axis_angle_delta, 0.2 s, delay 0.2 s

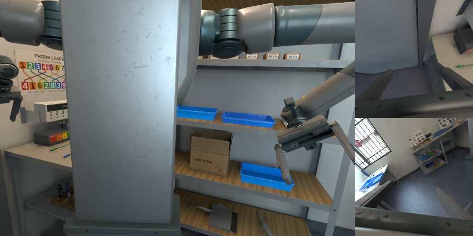R -120 -426 1048, -89 31 -33, 45 66 -60, 128. L 282 671 1026, 19 46 -87, 92 -38 0, 128. Base. Camera -517 -96 1235, 98 -2 -20, -1 -100 4

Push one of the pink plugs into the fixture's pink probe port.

right position: 0.0 0.0 0.0
left position: 0.0 0.0 -0.1; rotation: -0.29 -0.96 0.02 0.1
base: 4.6 -2.3 0.3
